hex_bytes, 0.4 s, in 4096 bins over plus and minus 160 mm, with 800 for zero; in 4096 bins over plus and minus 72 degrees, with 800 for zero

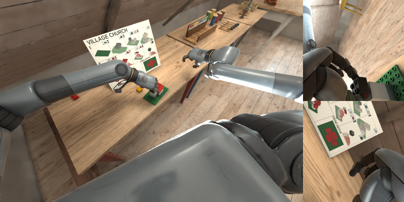R 239 403 541, 4 85 53, -78 -31 55, 36, tips 17 10 123, 27 82 125, 6 43 75, -13 41 66. L 10 438 363, 34 84 42, -90 16 41, 14, tips 18 -23 124, 25 -64 125, 6 -45 64, -14 -42 57. Camera 532, 0 84 54, 100 0 0

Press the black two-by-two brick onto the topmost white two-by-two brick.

7FF7FE8008008008009FE8008008008008008008008008008008008007DC8148307E97E9822FFF800800800800800800800800800800800800
